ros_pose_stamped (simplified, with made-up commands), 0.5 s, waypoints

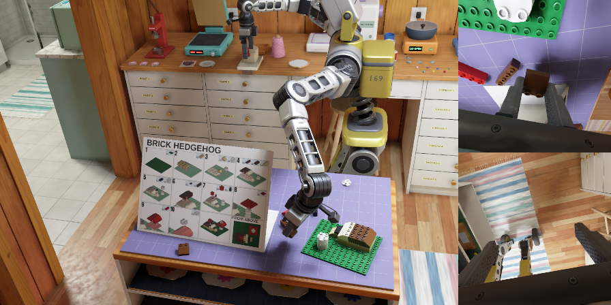R 488 -285 229, 0 0 -100, 0 -100 0, 110. L 157 688 73, 37 -16 -92, 40 92 0, 31. Base. Camera 3 1707 1019, 25 -80 -55, -97 -25 -8
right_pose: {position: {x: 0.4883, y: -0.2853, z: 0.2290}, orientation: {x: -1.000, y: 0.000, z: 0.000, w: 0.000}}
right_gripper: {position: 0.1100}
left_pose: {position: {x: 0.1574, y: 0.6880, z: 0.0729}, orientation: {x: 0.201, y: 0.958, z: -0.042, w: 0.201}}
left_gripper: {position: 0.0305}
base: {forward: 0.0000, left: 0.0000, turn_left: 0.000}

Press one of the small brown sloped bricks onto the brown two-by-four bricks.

right_pose: {position: {x: 0.4883, y: -0.2849, z: 0.2290}, orientation: {x: -1.000, y: 0.000, z: 0.000, w: 0.000}}
left_pose: {position: {x: 0.0113, y: 0.6751, z: 0.1024}, orientation: {x: 0.162, y: 0.964, z: -0.034, w: 0.207}}
left_gripper: {position: 0.0000}
base: {forward: -0.0001, left: 0.0000, turn_left: 0.000}
